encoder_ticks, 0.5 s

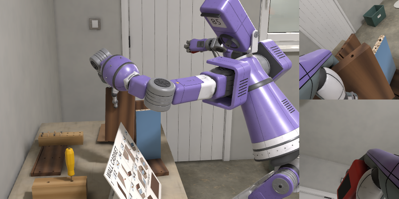R joints 72 62 -19 137 23 -80 -17, 539 -319 391, 66 -67 -34, 74 65 16, 33, tips -1 22 122, 24 65 125, 6 74 126, -14 66 121. L joints 124 85 -78 91 121 -90 -58, 426 402 287, -3 4 -100, -36 93 5, 10, tips 15 -33 125, 20 -59 126, 4 -57 125, -13 -55 121. Torso joints 391. Base. Camera -685 1540 791, 61 -74 -29, -77 -64 -1
2868,2750,1827,3602,2313,1133,1859,33,-1,22,122,24,65,125,6,74,126,-14,66,121,3459,3011,1162,3087,3425,1029,1392,10,15,-33,125,20,-59,126,4,-57,125,-13,-55,121,391,0,0,2048

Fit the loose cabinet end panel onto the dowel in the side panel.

2868,2750,1828,3603,2315,1133,1859,18,12,70,99,20,38,113,6,54,119,-11,58,119,3441,3160,1174,3269,3424,1110,1503,0,15,-55,116,20,-44,120,4,-52,123,-12,-52,120,391,0,0,2048
